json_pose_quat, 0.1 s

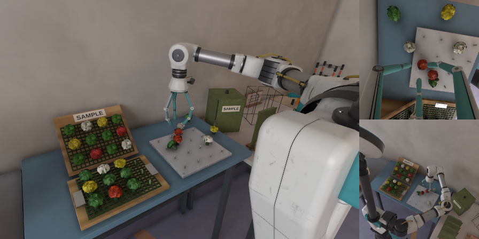R 615 -156 914, -1 0 -100, -93 36 1, 51, tips 0 -32 199, 28 16 199, -27 16 199. Base. Camera -32 310 1345, 71 -53 -47, -57 -82 6
{"arm": {"position": [0.615, -0.156, 0.914], "rotation": [0.001, 0.567, -0.824, -0.003], "gripper": 0.051, "thumb": [0.000, -0.032, 0.199], "index": [0.028, 0.016, 0.199], "middle": [-0.027, 0.016, 0.199]}, "base": [0.000, 0.000, 0.000]}

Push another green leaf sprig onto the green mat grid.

{"arm": {"position": [0.653, -0.211, 0.914], "rotation": [-0.003, 0.485, -0.874, -0.002], "gripper": 0.052, "middle": [-0.028, 0.016, 0.199]}}
